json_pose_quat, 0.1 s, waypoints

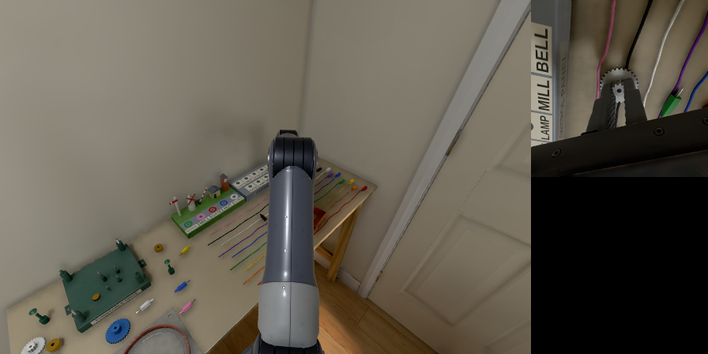R 495 -437 800, 1 0 -100, -84 -54 0, 13. Base. Camera 6 95 1428, 59 -52 -62, -66 -75 0
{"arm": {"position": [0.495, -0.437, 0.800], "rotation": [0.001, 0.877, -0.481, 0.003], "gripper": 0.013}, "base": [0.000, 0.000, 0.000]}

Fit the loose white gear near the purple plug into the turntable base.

{"arm": {"position": [0.495, -0.437, 0.808], "rotation": [0.001, 0.874, -0.485, 0.004], "gripper": 0.000}}
